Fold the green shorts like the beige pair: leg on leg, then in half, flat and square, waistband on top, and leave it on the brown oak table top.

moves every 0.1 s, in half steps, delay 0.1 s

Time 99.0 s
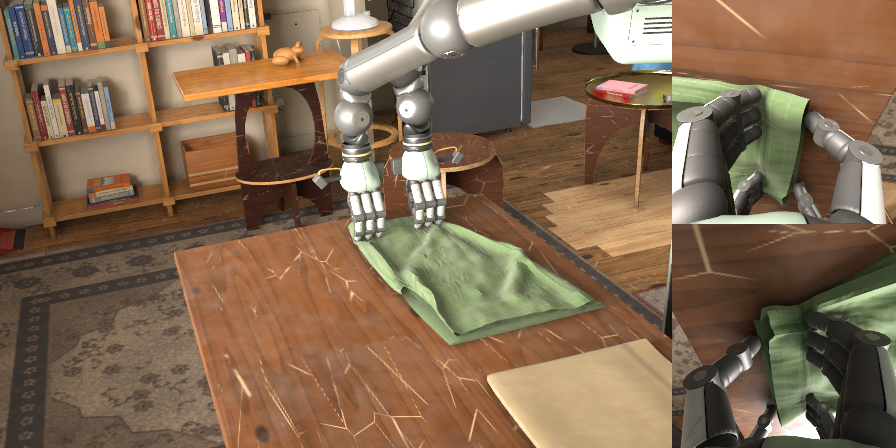C524 R531674650502600492528491404046t500466644i523531646m500531646r477531646e556570718 L500675641502600492471508595044t500530644i523469646m500469646r477469646e539568602

R502514496t500510499r500496500 L496514498t500492499i500505500m500506500r500506500
R502512496493500497500t500508499i500496500m500496500r500496500 L496514498496502498500t500493498i500505499m500506499r500506499
R502512496t500507500i500495500m500495500r500495500 Lt500494499i500505499m500506499r500506499
R502512496t500507500i500495500m500495500 L496512501497500500500t500494500i500504500
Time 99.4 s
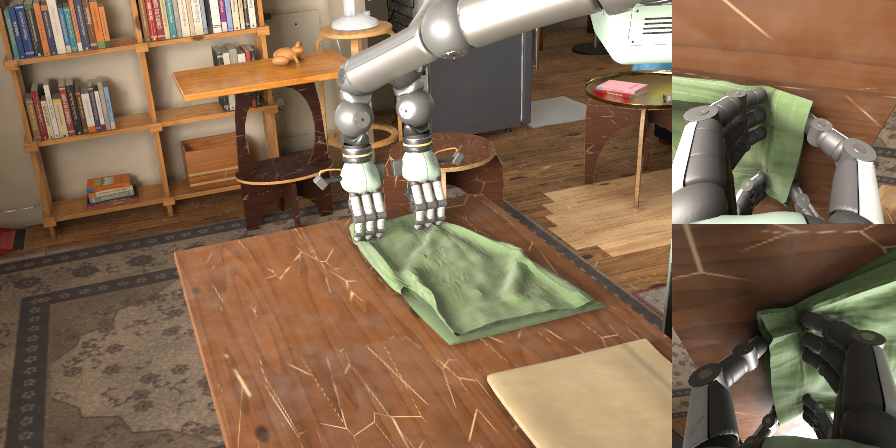C524 R531675649503599490528489405034t500475643i523526646m500526646r477526646e556571718 L500675640502599490472511595030t500522643i523475646m500475646r477475646e540568603

R502512496r500496500 Lt500495500i500504500m500505500r500504500
R502512496496500498500t500506499i500496499m500495499r500496499 L493512500499500498500t500496499r500504500
R502512496t500506499i500495499m500495499r500495499 L494512499t500495499i500504500m500505500r500504500
Rr500496500 L496512501499500498500m500505500r500504500
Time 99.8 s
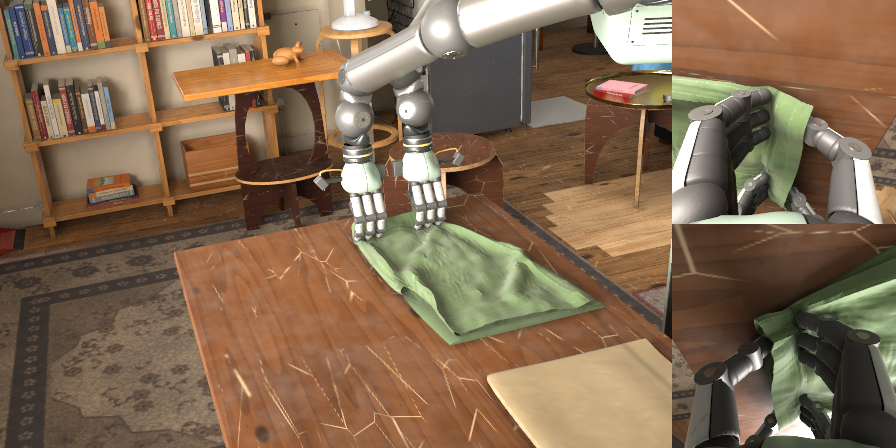C524 R532675648503599488528488405023t500480642i523522645m500521646r477522645e557571718 L501675639503599488472512595022t500518643i523479645m500478645r477479645e540568603

R500510497m500497500 L496512501i500503500r500504500
R500510497t500504500i500497500m500497500r500497500 L494512499t500496500i500503500m500504500r500504500
R502508499i500497500m500497500 L494512499i500503500m500504500
R502508499i500497500m500497500r500498500e489496485 L494512499t500496500i500503500m500504500r500503500
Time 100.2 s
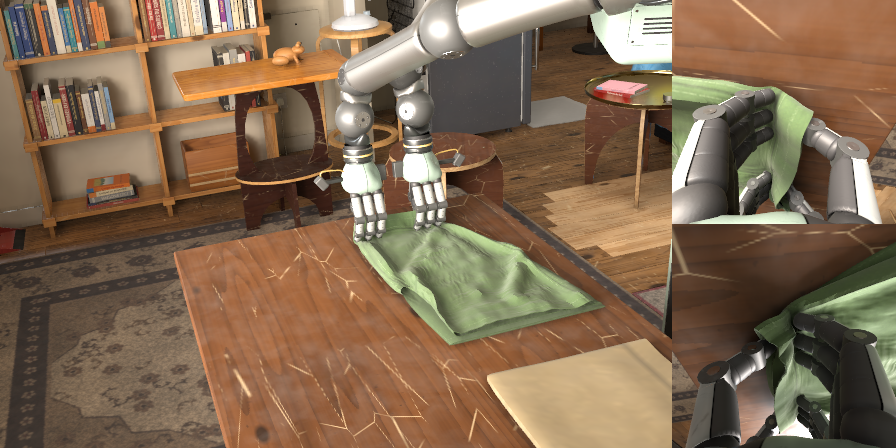C524 R532675647504599487528487405016t500484642i523518645m500518645r477518645e557571718 L501675638503599488472512595016t500515642i523483645m500481645r477483645e539568601

R502508499t500504499r500498500 L496512498t500496499i500503500m500504500r500503500
R502508499i500497500m500498500r500498500 L496510498t500495499i500503500m500504500r500504500
R500508497t500504499m500498500r500498500 L496510498i500503500m500504499
R500508497 L494510499t500496499m500504499r500503499
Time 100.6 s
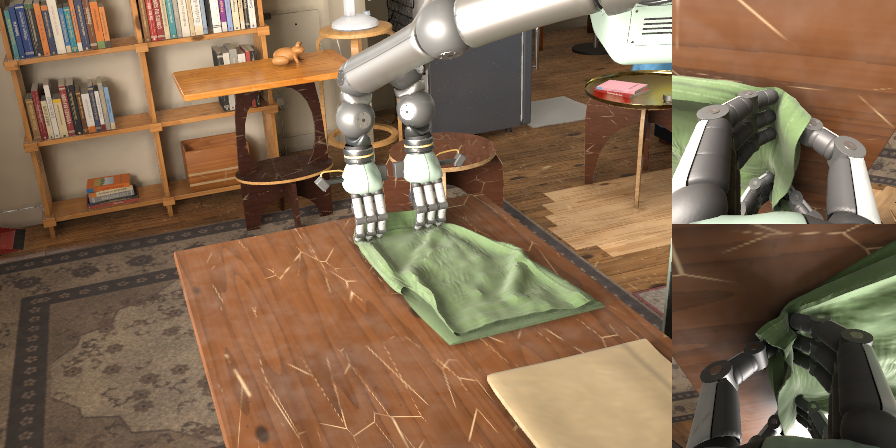C524 R532675646503599487528486405011t500486642i523515644m500515644r477515644e556571717 L502675637503599488472512595010t500512642i523486645m500484646r477486645e537567599

R502508499i500499501m500498501 L494510499t500496499i500503499r500503499
R502508499t500504500i500499501r500499501 L494510499i500502500m500504500
Rt500504499 L496510501r500502500
Rt500505499i500499500m500498500r500499500
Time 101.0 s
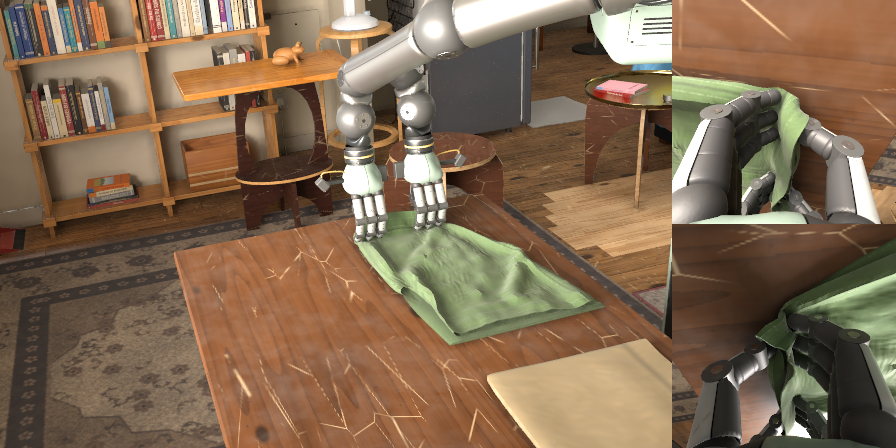C524 R533675645503599487528486405009t500486642i523513644m500513645r477513644e556571717 L502675636503599488472512595007t500511642i523488645m500486645r477488645e536567598

Ri500498500m500497500r500498500 Lt500496499i500501500r500502500
Rt500505498
Li500501500m500504499
Rt500506498i500498500 L494510502t500495499i500502500
Lr500502500
hold
Rm500497499r500498500 Lt500495498
Lm500505499r500503499
Li500502499
hold
Ri500498500
Li500502500
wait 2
R502502499503500500500 L497502500
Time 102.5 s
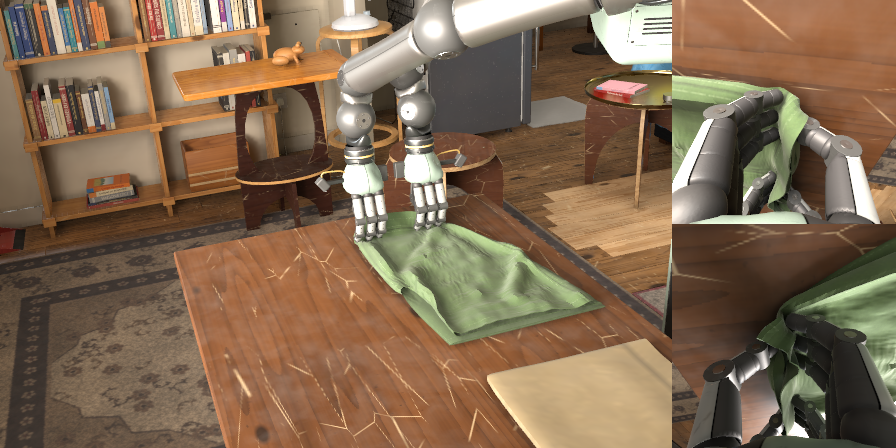C524 R533674645503599487528486405007t500487643i523511645m500513645r477511645e556571717 L502675636503599488472512595005t500510642i523490645m500487646r477490645e536567598

R502492496 L498492497t500495498
R503482493503500500500 L497484492503500500500
R503476490503500500500t500505499m500496500 L499476491
R503472488506500501500i500498500 L502472489503500500500t500495499r500502500
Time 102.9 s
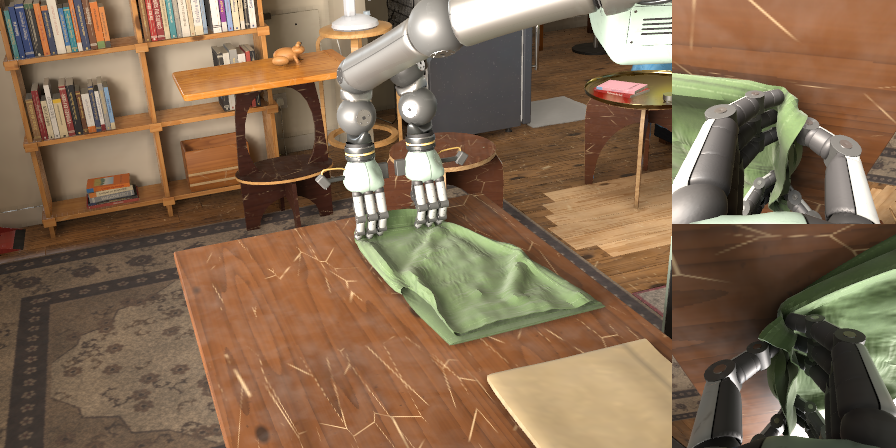C524 R533672644503599488528488405006t500489642i523511645m500513645r477510645e555570716 L502672635503599489472511595004t500509642i523491645m500487646r477491645e533565593

R505470486t500505499m500495499r500498500 L503472488503500500500
R503470483503500500500t500506498i500497499 L501472484504500499500i500502500m500505499
R504472482503500500500m500494498r500497499 L502472482504500499500t500495498m500506498r500502499
R505472479506500501500i500497499 L503472480503500500500t500494498m500507498
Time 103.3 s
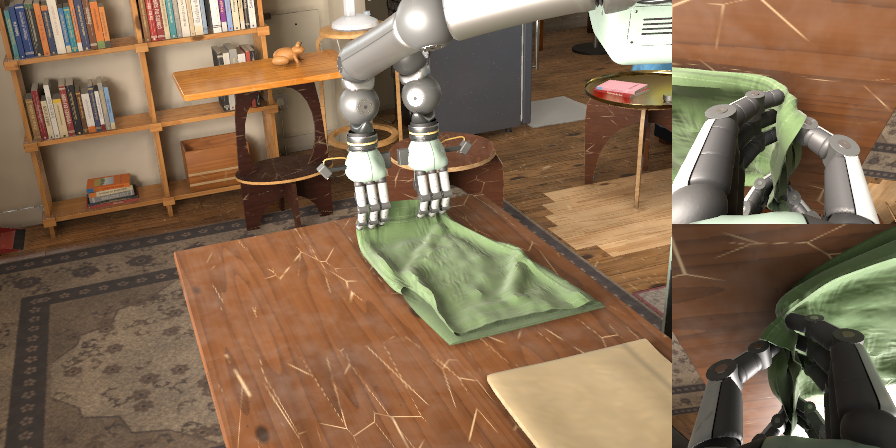C524 R534665641502600491528491404006t500489643i523510645m500513646r477510645e552567714 L503665632502600492472508596004t500509643i523491645m500487646r477492645e528559583

R504472478506500501500t500506498e471470457 L505474479503500500500i500502499r500503499
R505476477e470460455 L505478479503500500500
R506480481503500500500e475468459 L503480480504498499500i500502499
R506482484503500500500i500497499m500493498e478478456 L503484483
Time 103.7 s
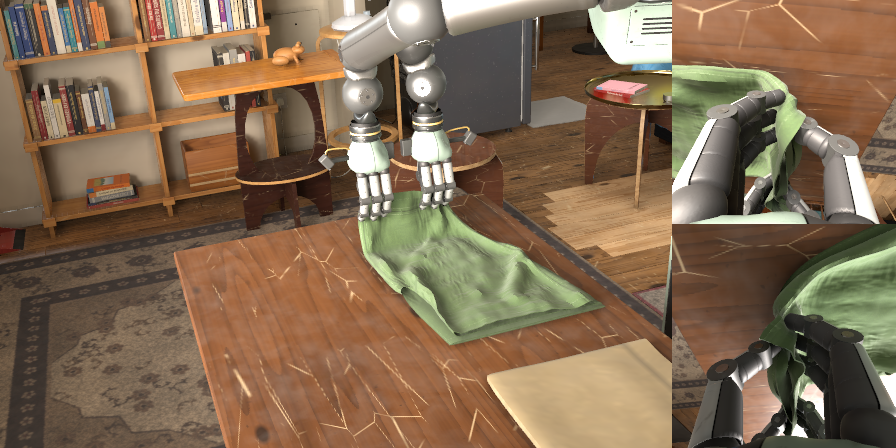C524 R536658636501600495528494404005t500490643i523510645m500513646r477509645e548561708 L505659627501600495472505596003t500508643i523492645m500487647r477493645e525555573

R504486485503500500500e481480460 L502488486503500500500m500508498
Re486486471 L500496493
R500500500r500498500 Lt500494497
Li500502499
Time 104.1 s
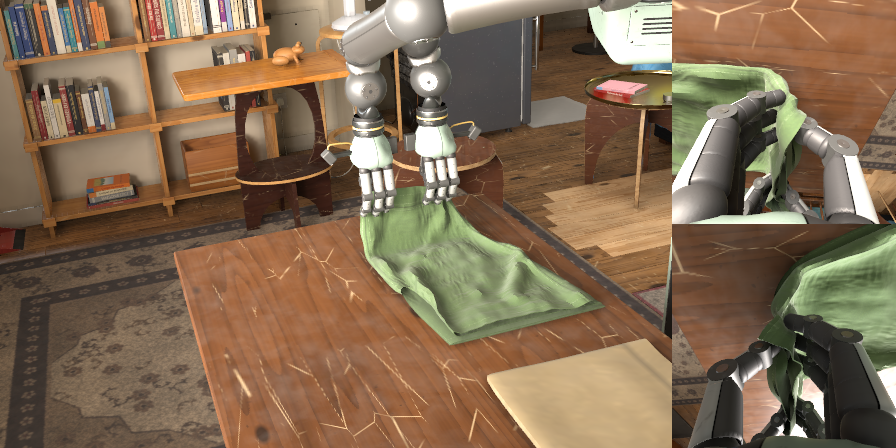C524 R537655632501600497528497404005t500490643i523509645m500513646r477509645e546557704 L506655623501600497472503596003t500509643i523492645m500487647r477493645e524553566

Lt500493497
Rt500507497
R500500497r500498499 L499498498i500502500
R502488489503500500500e482472458 L500488490503500500500
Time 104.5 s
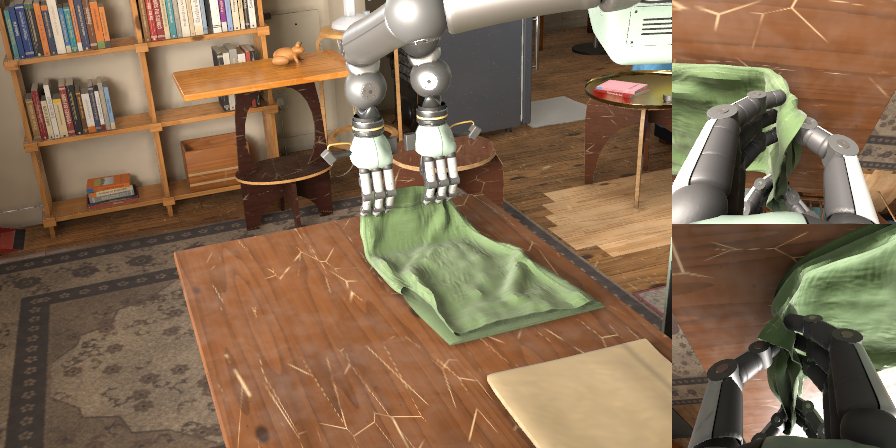C524 R537655632501600497528497404005t500490643i523509645m500513647r477508645e546557704 L506655623501600497472503596003t500509643i523493645m500487647r477493645e524553566

R505476479506500501500e475452441 L503478480506500501500
R506470471507500503500e474444430 L506472474507500503500r500503499
R508468467508500501500e477442420 L509468469508500501500i500502499
R509464464510500503500e478434408 L510464466508500501500
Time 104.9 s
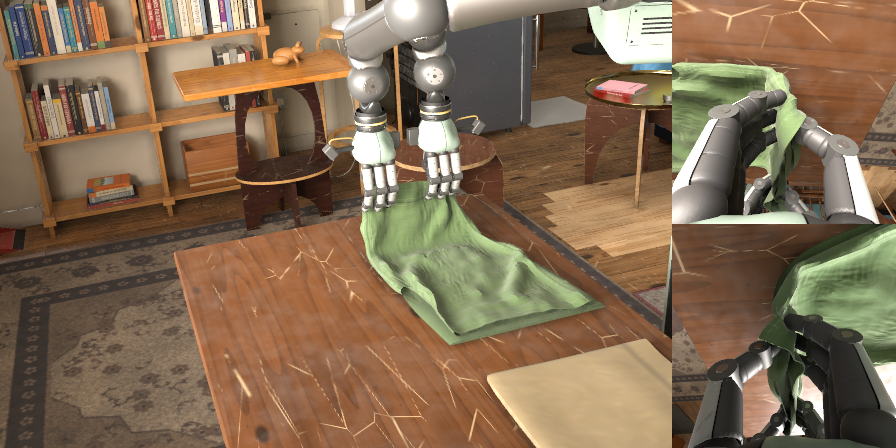C524 R538650628500600500528500404005t500490643i523509645m500513647r477508645e542549697 L507650619499600501472499596003t500509643i523493645m500487647r477493645e523550558

R510464463510500503500 L509464461510500503500r500502500
R512464459511500502500e492440400 L511464457510500503500
R513462453511500502500e500434387 L510462456511500502500e525482394
R514464451511500502500e509438383 L513466453511500502500m500508497
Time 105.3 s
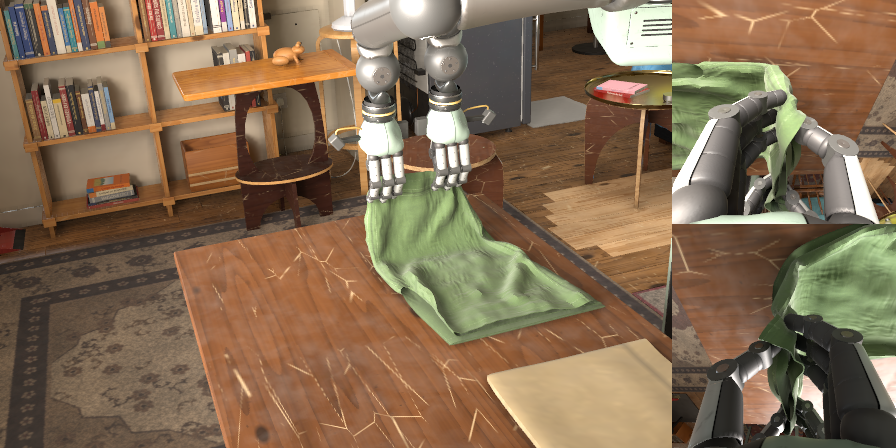C524 R541642620498600508528508404005t500490643i523509645m500513647r477508645e539536681 L509642610497600508472492596003t500509643i523494645m500488647r477493645e525545541

R515468449510500503500e512458397 L514470451511500502500
R514466451510500503500e518466401 L511468453510500503500
R515472455510500503500e525464398 L513474456508500501500r500502499
R511476457510500503500e531464399 L511476457508500501500
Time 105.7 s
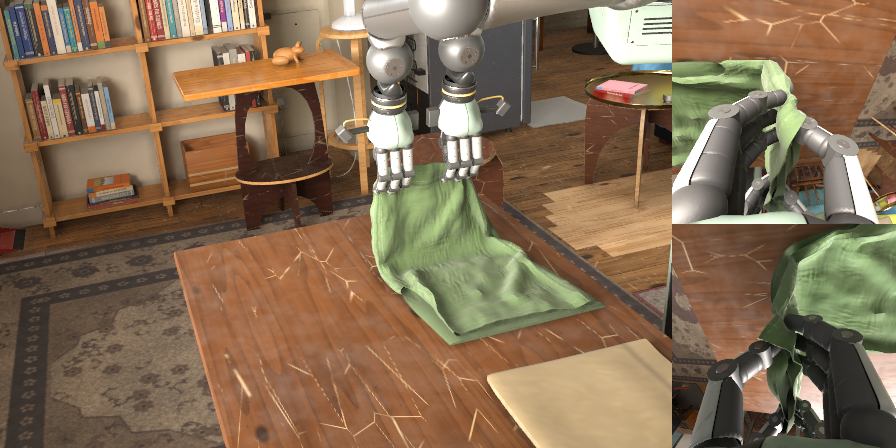C524 R544634608495599516528517405005t500490643i523509645m500513646r477508645e541526663 L512634599495599516472483594003t500509643i523494645m500488647r477493645e530542524

R511478460508500501500 L511478460508500501500
R510484466506500501500e520510432 L510484466506500501500
R507488475504500502500e509530454 L505490477504500499500
R501496492e507524465 L499498491
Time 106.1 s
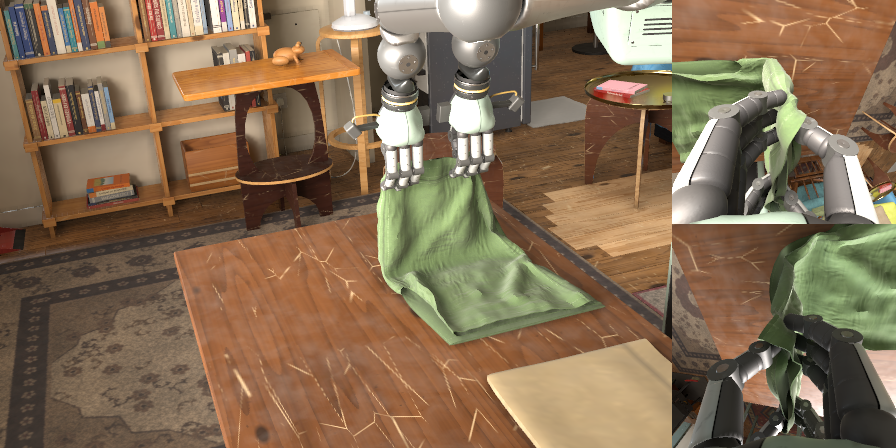C524 R547628599493597522527523407005t500490643i523509645m500513646r477508645e545521650 L515628590493597522472477593003t500509644i523494645m500488647r477494645e537540511

Re507510473 L496502501500500500500
hold
hold
hold
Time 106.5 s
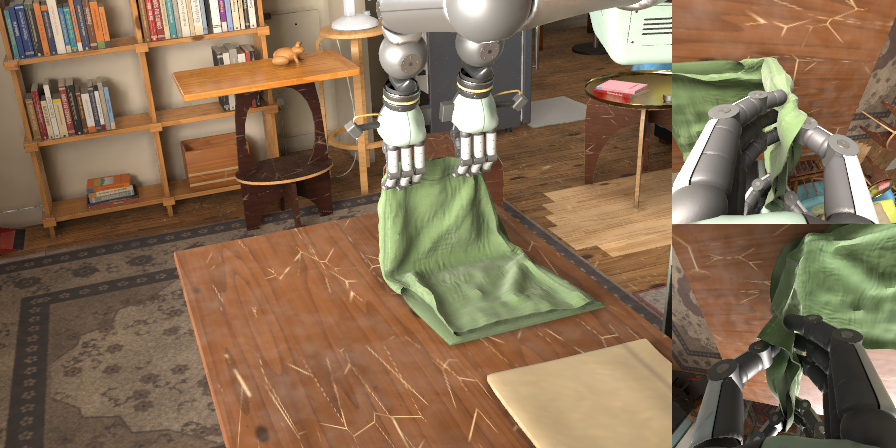C524 R547628598493597523527524407005t500490643i523509645m500513646r477508645e545525649 L516628589493597523473476593003t500509644i523494645m500488647r477494645e539540508

R498502501
R498502501 L500502500
hold
L497500502
